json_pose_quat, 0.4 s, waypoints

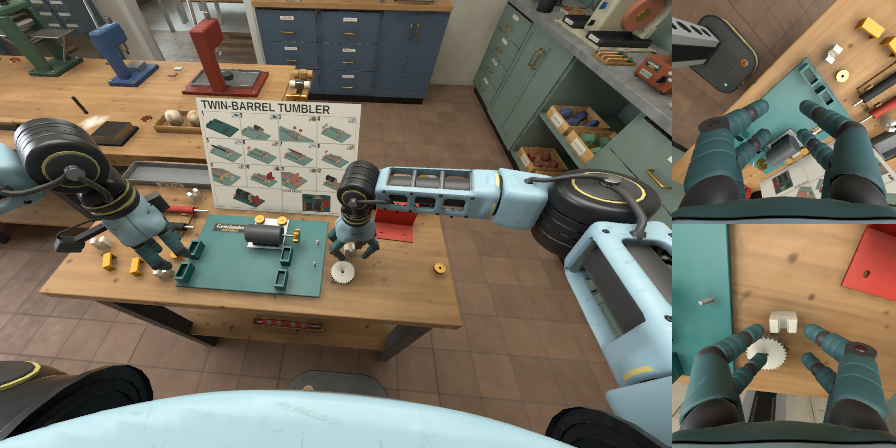R 430 -11 52, 0 0 -100, 18 -98 0, 40, tips 19 -28 131, 19 28 131, -19 28 131, -19 -28 131. L 330 338 176, 0 0 -100, 67 74 0, 31, tips 18 24 131, 19 -24 132, -19 -23 131, -19 23 131. Base. Camera 126 7 580, 58 4 -81, 8 -100 0
{"right": {"position": [0.430, -0.011, 0.052], "rotation": [0.001, 0.996, 0.090, -0.001], "gripper": 0.040, "thumb": [0.019, -0.028, 0.131], "index": [0.019, 0.028, 0.131], "middle": [-0.019, 0.028, 0.131], "ring": [-0.019, -0.028, 0.131]}, "left": {"position": [0.330, 0.338, 0.176], "rotation": [0.002, 0.362, 0.932, 0.001], "gripper": 0.031, "thumb": [0.018, 0.024, 0.131], "index": [0.019, -0.024, 0.132], "middle": [-0.019, -0.023, 0.131], "ring": [-0.019, 0.023, 0.131]}, "base": [0.000, 0.000, 0.000]}

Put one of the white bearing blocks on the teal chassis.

{"right": {"position": [0.429, -0.011, 0.033], "rotation": [0.001, 0.996, 0.091, 0.000]}}
